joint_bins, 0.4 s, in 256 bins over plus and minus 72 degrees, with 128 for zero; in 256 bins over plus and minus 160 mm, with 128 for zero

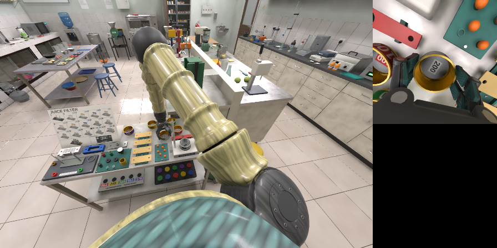R joints 117 5 -10 97 18 -21 -7, 737 -354 31, -1 0 -100, 32 95 0, 80. Torso joints 710. Base. Head -41 44. Camera 113 -54 802, 55 -47 -69, -65 -76 0

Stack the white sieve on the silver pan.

134 127 127 131 127 126 128 159 128 128 128 128 128 128
